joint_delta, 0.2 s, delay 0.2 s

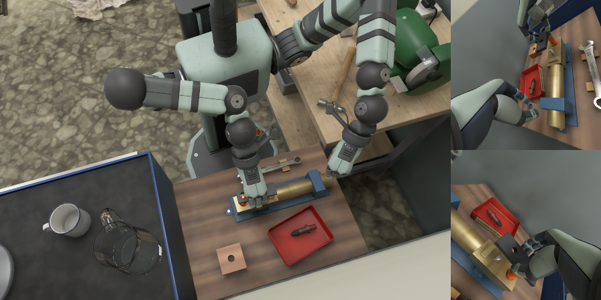R joints 151 17 64 117 66 -12 11, 453 -70 135, 0 -1 -100, 100 -9 0, 28, tips 13 19 104, 18 60 105, 4 60 105, -11 59 102. L joints 163 30 24 113 12 -31 -49, 470 137 139, -1 0 -100, -65 76 0, 5, tips 13 -27 105, 13 -51 105, 6 -38 52, -8 -36 47. Torso joints 639. Base. Camera 664 -186 937, -40 9 -91, 35 93 -6

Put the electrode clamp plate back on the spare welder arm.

R497516498519487514484485t500524492i500485496m500492498r500497499 L500500500500500500500495t501489497i502512496m500500500r500500500 B500500500
